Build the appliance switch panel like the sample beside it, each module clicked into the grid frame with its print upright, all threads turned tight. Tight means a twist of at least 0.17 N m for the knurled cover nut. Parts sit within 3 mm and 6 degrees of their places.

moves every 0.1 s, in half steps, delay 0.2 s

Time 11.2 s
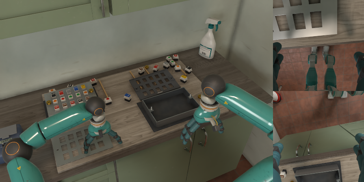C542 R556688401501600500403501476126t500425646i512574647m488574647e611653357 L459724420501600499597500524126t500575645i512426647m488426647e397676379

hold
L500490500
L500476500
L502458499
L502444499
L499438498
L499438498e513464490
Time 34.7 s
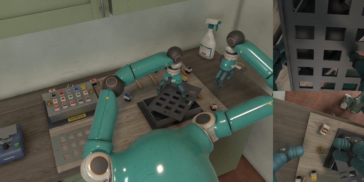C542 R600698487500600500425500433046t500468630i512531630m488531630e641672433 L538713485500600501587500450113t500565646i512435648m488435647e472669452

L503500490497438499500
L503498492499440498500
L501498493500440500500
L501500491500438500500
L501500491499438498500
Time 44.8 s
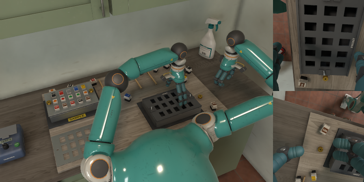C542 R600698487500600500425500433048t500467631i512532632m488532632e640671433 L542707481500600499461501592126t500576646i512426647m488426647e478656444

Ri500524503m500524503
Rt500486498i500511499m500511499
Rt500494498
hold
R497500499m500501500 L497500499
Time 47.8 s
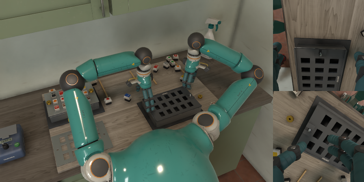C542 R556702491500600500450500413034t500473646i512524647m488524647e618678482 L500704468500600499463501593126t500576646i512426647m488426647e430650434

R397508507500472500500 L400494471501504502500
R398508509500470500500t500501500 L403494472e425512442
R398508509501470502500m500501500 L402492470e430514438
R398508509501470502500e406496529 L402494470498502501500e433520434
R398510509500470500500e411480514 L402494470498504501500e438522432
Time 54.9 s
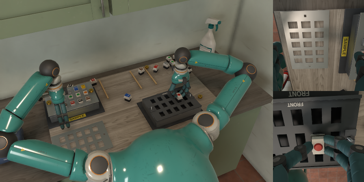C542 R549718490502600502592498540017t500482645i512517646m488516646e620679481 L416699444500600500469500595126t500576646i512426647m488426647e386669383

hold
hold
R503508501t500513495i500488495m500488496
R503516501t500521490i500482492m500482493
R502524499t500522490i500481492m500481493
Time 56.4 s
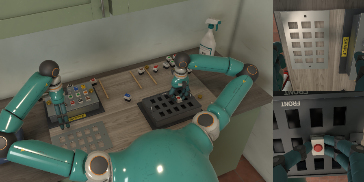C542 R549724490501600502592498540018t500481644i512516645m488516645e621679480 L416699444500600500469500595126t500576646i512426647m488426647e386669383

R512458497501502502500t500499500
R543464495499506503500t500499501i500503501m500503501
R579474492498512501500t500498501i500503501m500503501
R599486488498516501500t500498501i500503501m500503501
R606496485500516500500
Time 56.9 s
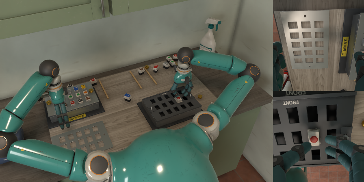C542 R555716489501600502593499537025t500478645i512520646m488520646e628678472 L416699444500600500469500595126t500576646i512426647m488426647e386669383

R606500485500516500500t500498500e559512390
R607502487498518501500t500499500i500501500m500501500e547518393
R599510488498516501500
R584520490499514498500
R552530494499510498500
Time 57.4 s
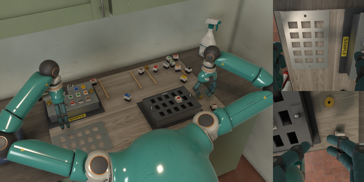C542 R581715486499600501597500523030t500476645i512523647m488523646e641681448 L416699444500600500469500595126t500576646i512426647m488426647e386669383

R521534498
R504522500500502500500
hold
hold
R500500500
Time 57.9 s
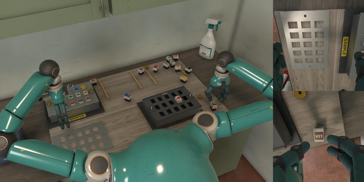C542 R593721484499600500599501515030t500476645i512523647m488523646e644682433 L416699444500600500469500595126t500576646i512426647m488426647e386669383

R501504502
R500522504499500498500
R500540506
R500546506e502504495
R501540504502500499500e502506495
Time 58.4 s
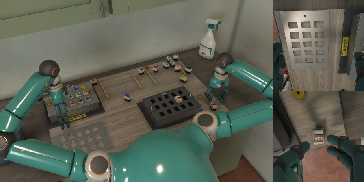C542 R593725485500600500599500515030t500476645i512523647m488523646e644682433 L416699444500600500469500595126t500576646i512426647m488426647e386669383

R501524502
hold
hold
Rt500503500i500496500m500496500
Rt500511500i500489500m500489500
Rt500503499i500497499m500498499
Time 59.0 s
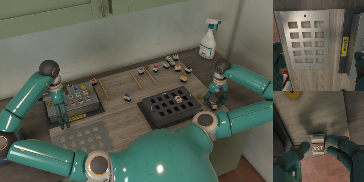C542 R593732486500600500599500515030t500476645i512523647m488523646e645683432 L416699444500600500469500595126t500576646i512426647m488426647e386669383

Rt500501500i500498500m500498500
Rt500503499i500498499m500498499
Rt500509498i500493499m500493499
Rt500513496i500490497m500490497
Rt500513496i500489497m500490497
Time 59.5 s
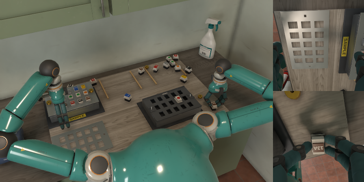C542 R593731486500600500599500515020t500481645i512518646m488518646e645683432 L416699444500600500469500595126t500576646i512426647m488426647e386669383

hold
hold
R498496501t500512495
R498480501i500490496m500490497
R500458500
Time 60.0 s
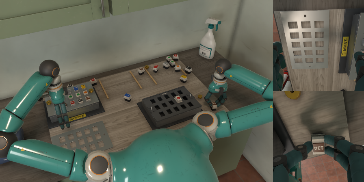C542 R593731486500600500599500515017t500483645i512517647m488517646e645683432 L416699444500600500469500595126t500576646i512426647m488426647e386669383

R499432498500498500500
R491416499
R461424500500496500500
R430444502498492501500
R407470505497490499500
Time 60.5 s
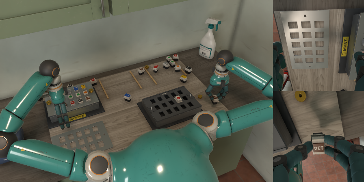C542 R592715486500600501599499516017t500483645i512517646m488517646e643681440 L417698444500600500469500595126t500576646i512426647m488426647e386669383

R397490507499490498500
R393500506500490500500
R392502505500490500500
R392502505500490500500e423492602
R393500506500490500500
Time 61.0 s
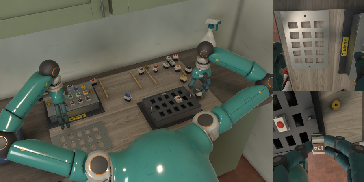C542 R566710487502600501597498525017t500483645i512517646m488517646e629678469 L417699444500600500469500595126t500576646i512426647m488426647e386669383

R393500506500490500500
R394502504500490500500
R394500504500490500500
R395502506501492502500e399490549
R403512505501494502500
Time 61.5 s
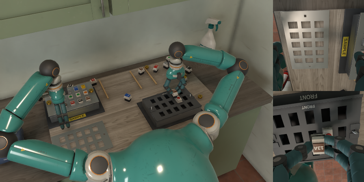C542 R536710488502600501594497534017t500483645i512517646m488517646e603676492 L417698444500600500469500595126t500576646i512426647m488426647e386669383

R420524504502494499500
R451534502
R481534501501498502500
R498520501
hold
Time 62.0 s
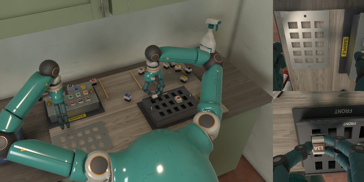C542 R516716489503600501592497539017t500483645i512517646m488517646e586677499 L416699444500600500469500595126t500576646i512426647m488426647e386669383

R500500500
hold
hold
R501500502498500501500
hold
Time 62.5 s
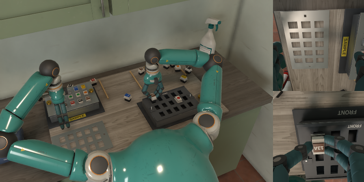C542 R516717489502600501592498539017t500483645i512517646m488517646e586678499 L416699444500600500469500595126t500576646i512426647m488426647e386669383

R501504502
R500506500
R500508500
R500510500
R500508500
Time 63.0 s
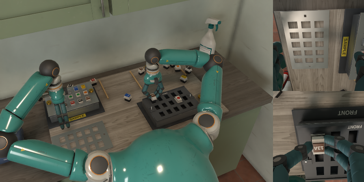C542 R516718489502600501592498539017t500483645i512517646m488517646e587678499 L416699444500600500469500595126t500576646i512426647m488426647e386669383

hold
hold
R500508500t500514494i500488496m500488496
R502516499t500522489i500482492m500482492
R502522499t500523489i500481492m500480492
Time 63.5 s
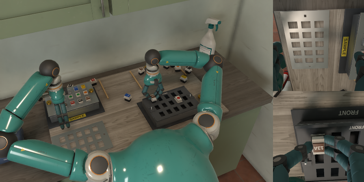C542 R516720489502600501592498539017t500483645i512517646m488517646e587679499 L416699444500600500469500595126t500576646i512426647m488426647e386669383

R500530500t500523489i500480492
R500530500m500480492
R500534500
R501528502
R501526502t500518492i500485495m500486495
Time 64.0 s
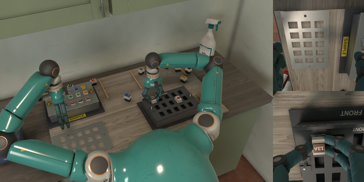C542 R516724489501600501592499539016t500483645i512516646m488516646e588681500 L417698444500600500469500595126t500576646i512426647m488426647e386669383

R501516502497500497500t500506498i500495499m500495499
R500504500t500499500i500501500m500501500
R500496500t500498500i500502500m500502500
R503486501t500497500i500503500m500503500e503490497
R503470503t500497500i500504500m500504500e504482494
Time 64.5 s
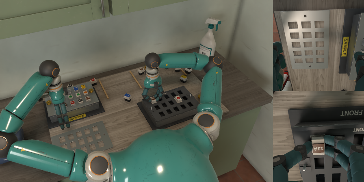C542 R516724489502600500592498539018t500482645i512517646m488517646e587681500 L416699444500600500469500595126t500576646i512426647m488426647e386669383

R508458510t500497500e505478491
R529464536500498500500i500503500
R551474563500496500500t500498500i500502500m500502500 L500500500
R564488580498494501500
R567496585501492502500t500499501m500501501
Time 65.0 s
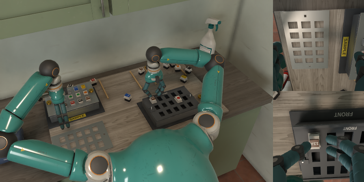C542 R519716493502600500592498540027t500477645i512521646m488521646e590678498 L416699444500600500469500595126t500576646i512426647m488426647e386669383

R567500585500492500500m500501501
R568500585500492500500t500499500i500501500
R568500585500492500500
R569502586502492499500e522502489
R567502587502492499500
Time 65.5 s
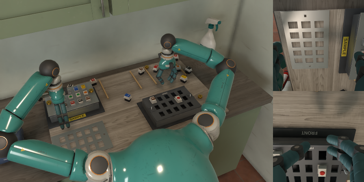C542 R539714518501600499588500547030t500476645i512523646m488523647e604682493 L416698444500600500469500595126t500576646i512426647m488426647e386669383

R567500585503492501500
R568500585501492502500
R568500585500492500500
R567502585502492499500
R564502584502492499500
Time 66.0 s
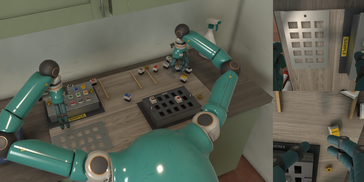C542 R557714542500600499585501553031t500475645i512523646m488523647e605683493 L417698444500600500469500595126t500576646i512426647m488426647e386669383

R559510578502492499500
R551520568502494499500
R531530544502496499500
R512532519502496499500
R502522506
